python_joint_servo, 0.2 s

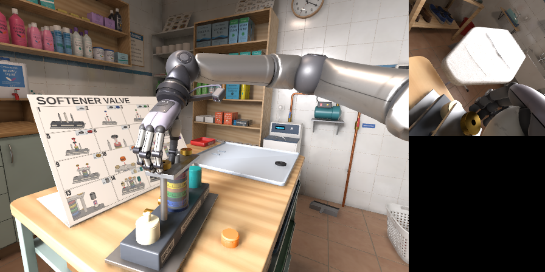R joints 115 47 71 94 -42 -69 -62, 465 -69 151, 0 -1 -100, -18 98 -1, 35, tips 13 15 104, 18 63 105, 3 63 106, -10 64 102. Torso joints 726. Base. Camera 229 191 271, 50 -84 -19, -86 -52 3
arm.servo_j([2.001, 0.814, 1.242, 1.643, -0.730, -1.209, -1.084])
arm.gripper.move(0.035)
arm.move_thumb(0.013, 0.015, 0.104)
arm.move_index(0.018, 0.063, 0.105)
arm.move_middle(0.003, 0.063, 0.106)
arm.move_ring(-0.010, 0.064, 0.102)
torso.move(0.726)
base.move(0.000, 0.000, 0.000)

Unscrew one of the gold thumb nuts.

arm.servo_j([2.192, 0.925, 1.073, 1.909, -0.984, -0.863, -0.409])
arm.move_thumb(0.012, 0.015, 0.104)
